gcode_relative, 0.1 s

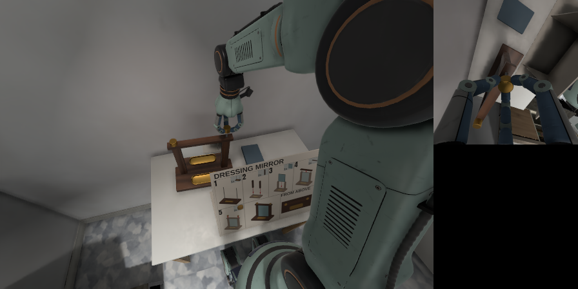R 439 25 304, 0 0 -100, -99 16 0, 22, tips 0 -19 147, 16 9 146, -17 10 147. Base. Camera 45 188 758, 58 -18 -80, -30 -96 0

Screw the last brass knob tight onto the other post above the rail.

G91 G1 X-0.5 Y0.1 Z-5.1 A-0.1 B-0.4 C0.5 S6.8
